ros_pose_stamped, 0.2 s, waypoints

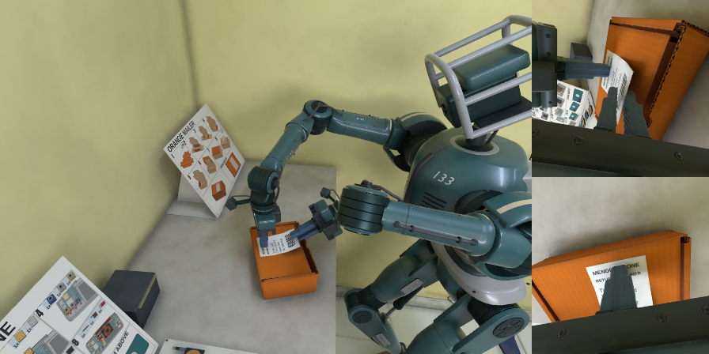R 526 -34 79, 1 0 -100, 10 -99 0, 0. L 434 -40 89, 87 8 -48, -48 -4 -88, 10. Base. Camera 559 673 742, -5 -85 -53, -100 7 -2
right_pose: {position: {x: 0.5256, y: -0.0343, z: 0.0794}, orientation: {x: -0.999, y: -0.051, z: -0.004, w: 0.002}}
right_gripper: {position: 0.0000}
left_pose: {position: {x: 0.4337, y: -0.0399, z: 0.0893}, orientation: {x: -0.635, y: 0.579, z: -0.344, w: 0.379}}
left_gripper: {position: 0.0100}
base: {forward: 0.0000, left: 0.0000, turn_left: 0.000}

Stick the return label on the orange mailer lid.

right_pose: {position: {x: 0.5256, y: -0.0344, z: 0.0745}, orientation: {x: -0.999, y: -0.051, z: -0.001, w: 0.002}}
left_pose: {position: {x: 0.4226, y: -0.0413, z: 0.0903}, orientation: {x: -0.636, y: 0.579, z: -0.343, w: 0.379}}
left_gripper: {position: 0.0150}
base: {forward: -0.0001, left: 0.0000, turn_left: 0.000}
